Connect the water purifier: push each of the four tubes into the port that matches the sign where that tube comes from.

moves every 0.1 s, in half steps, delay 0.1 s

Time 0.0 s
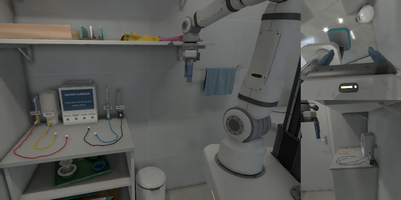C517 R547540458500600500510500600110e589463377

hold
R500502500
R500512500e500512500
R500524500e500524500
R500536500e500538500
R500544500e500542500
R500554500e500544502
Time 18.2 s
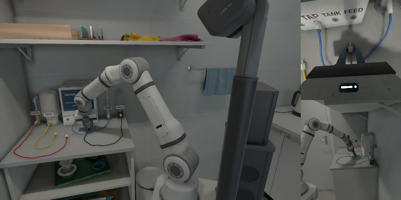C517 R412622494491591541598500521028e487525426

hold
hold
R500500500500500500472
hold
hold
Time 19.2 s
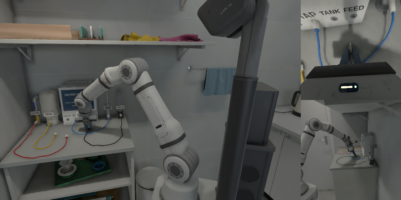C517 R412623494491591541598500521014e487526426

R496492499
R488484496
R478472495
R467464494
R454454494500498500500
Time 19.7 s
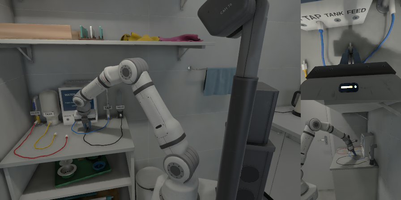C517 R409619494491591541598500521014e486526425

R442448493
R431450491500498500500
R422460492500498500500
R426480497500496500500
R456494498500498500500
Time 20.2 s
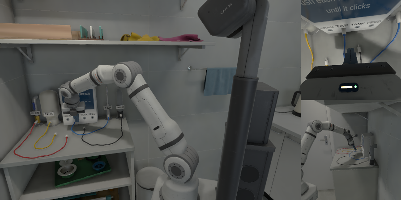C517 R392608492491591541597500522000e477532426

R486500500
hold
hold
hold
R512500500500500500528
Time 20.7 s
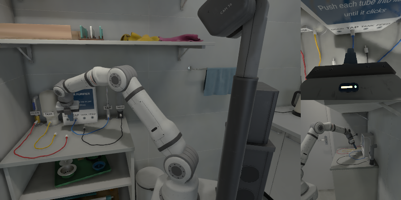C517 R389608492490591541597500523000e475533426

R527500497
R549500496500494500500
R563502494500490500500
R565506496500488500500
R555510495500490500500
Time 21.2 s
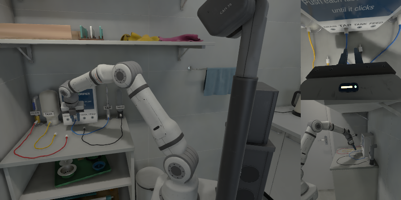C517 R399609491489591541596500527028e485526424

R538512499500494500500
R526510501
R512508502
hold
hold
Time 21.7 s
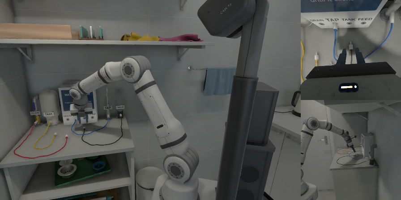C517 R406611491487591540595500531028e489524423

R500500500
hold
hold
R498506502
R498514504
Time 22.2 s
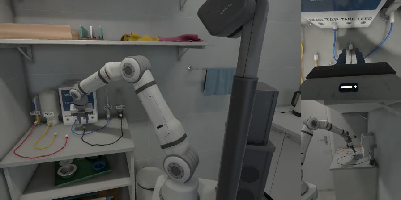C517 R406611491487591540595500531028e489524423

R497526506
R497536508
R497542510
R497542510
R497532508
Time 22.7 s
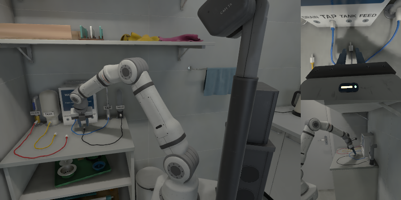C517 R405619493487591540595500531028e485526426

R497520506
R500510502
hold
hold
hold
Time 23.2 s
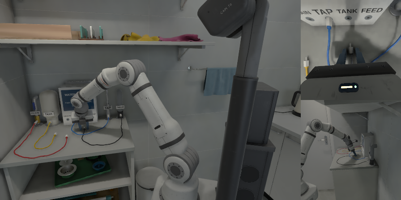C517 R405623493487591540595500531028e484528427

R500500502500498500472
hold
R500500500500500500500
hold
hold
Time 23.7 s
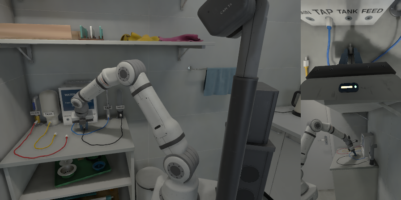C517 R405623493487591540595500531014e484528427

hold
hold
hold
R497492496
R493482491
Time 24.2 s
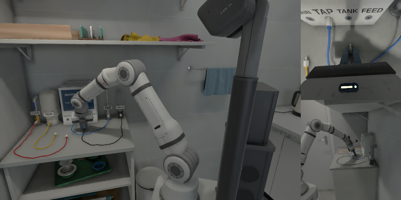C517 R405623493487591540595500531014e484527426

R484464484
R476454481500502500500
R458446479500504500500
R442448480500508500500
R427464491500508500500
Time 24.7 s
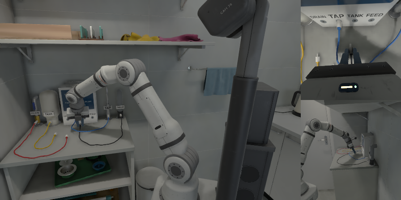C517 R397612489488591541596500529014e482528424

R419484504500508500500
R427504517500506500500
R441516521500504502500
R461520521500502502500
R473518519
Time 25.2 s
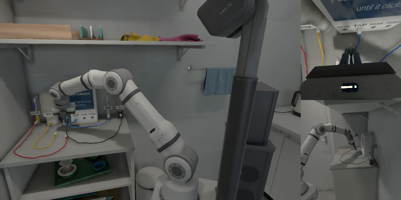C517 R380613492490591541597500524014e468540428

R486514514
R493508509
R497504506
hold
hold
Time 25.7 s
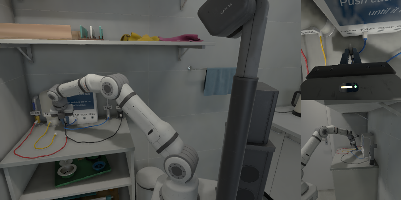C517 R378615494490591541597500524014e466543430

hold
R499500508
R496500516
R493500523
R493500525
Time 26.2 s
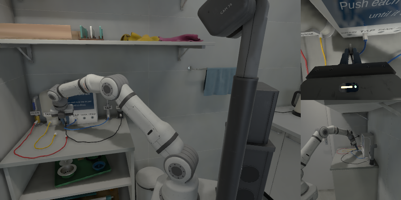C517 R378615496490591541597500524014e465544431

R495500526
R495500522
R496498516
R496500514
R496500514
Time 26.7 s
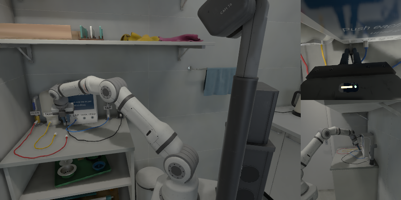C517 R376615501490591541597500524014e464548434

R496500516502500500500
R496498518
R493500521504500502500
R493500525506500503500
R492500529
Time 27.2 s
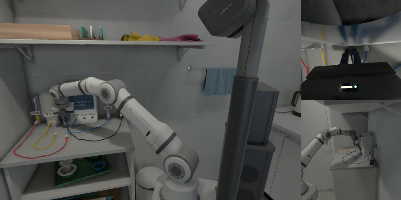C517 R376615504490591541597500524014e462550436

hold
hold
R496500512504500502500
R497500506502500502500
R500500500
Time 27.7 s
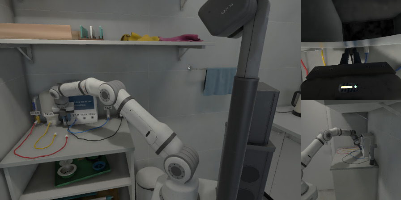C517 R376615505490591541597500524014e462551436

R501500496500500500500
hold
hold
R500500498500500500514
R500500500
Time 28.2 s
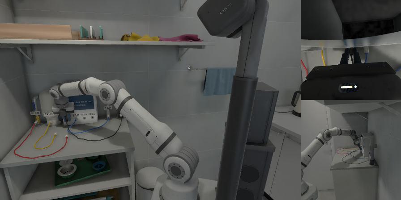C517 R376615505490590542597500524014e462550436

hold
hold
hold
hold
hold
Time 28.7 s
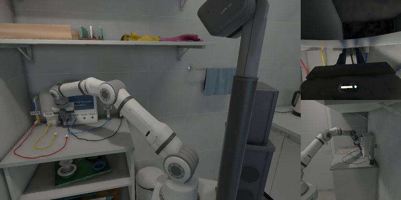C517 R376615505490590542597500524028e462550436

R503490494
R506482487
R512474467
R519474448500498500500
R528474427500494500500
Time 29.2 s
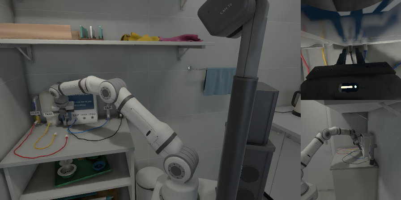C517 R378611499490590542597500524028e465544432

R535480412500490500500
R538490404498486500500
R539498402498484500500
R536504410498486500500
R531508419500490500500
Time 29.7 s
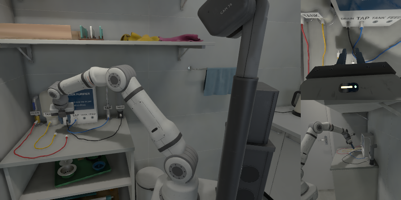C517 R387609476485590540594500535028e478529419

R524510439500494500500
R518510454
R512508471
R507508481
R503504490
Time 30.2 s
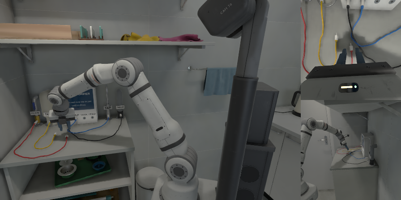C517 R391611465484590540593500537028e483525414

R502502496
hold
hold
hold
R500504502
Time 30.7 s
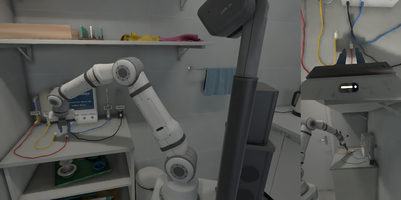C517 R391611465484590540593500537028e483524414

R499512506
R499526510500498500500
R496536512
R496542512
R497542510500498500500
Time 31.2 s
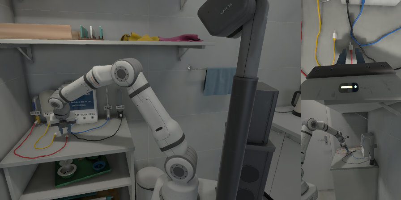C517 R391618467484591539592500538028e480527415

R497532508
R497520506
R498510504
R500504502
hold
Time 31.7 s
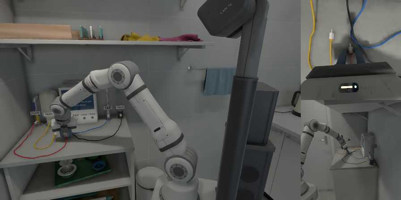C517 R390623468483591539592500539028e478528417

R500500500500500500472
hold
hold
R500500498
hold
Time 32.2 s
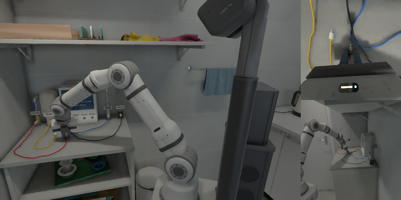C517 R390623468484591539592500539014e478528417

hold
hold
hold
R502490496
R507480495
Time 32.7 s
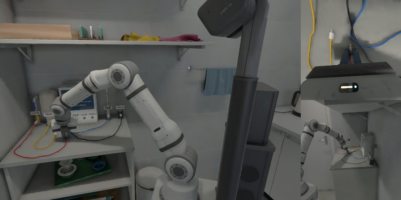C517 R390623468483591539592500539014e478528416

R518462498500502500500
R531452508
R547448530498506500500
R558456554498510500500
R562472570500512500500
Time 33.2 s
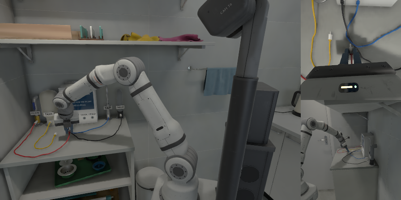C517 R399612473485591539594501535014e487523416

R561486578502512498500
R556498582500514498500
R550506585500512500500
R538510579500510500500
R527514570
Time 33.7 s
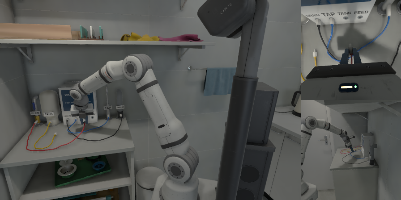C517 R411611491489591540596500526014e491522423

R513514556500504500500
R507512541502502500500
R501508526
R500506516
R499502510
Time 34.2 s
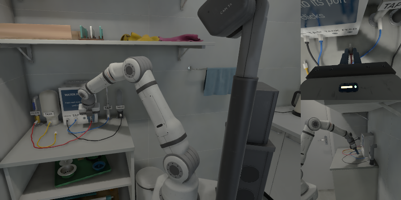C517 R414615503490591541597500524014e490525428

hold
hold
R500500500
hold
hold
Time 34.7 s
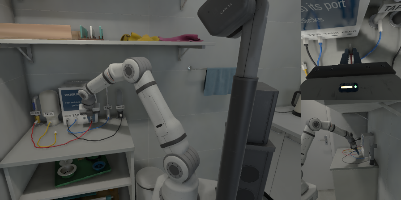C517 R414615503490591541597500524014e489525429

R497500506
R496498512
R495500522
R495500526
R495500526
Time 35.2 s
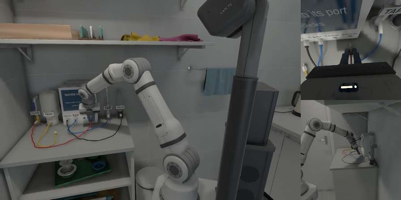C517 R413615506490591541597500524014e488527431

R495498522
R496498516
R496500514
R496500514
R496498516
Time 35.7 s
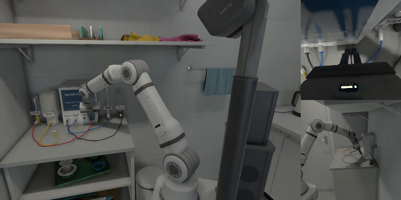C517 R412615511490591541597500524014e486529433

R496500518502500500500
R493500521504500502500
R493500523
R492500527506498503500
R493500525
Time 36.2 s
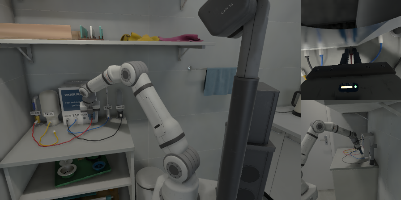C517 R411615513490591541597500523014e485530435

hold
R493500519506500503500
hold
hold
R496500512504500502500
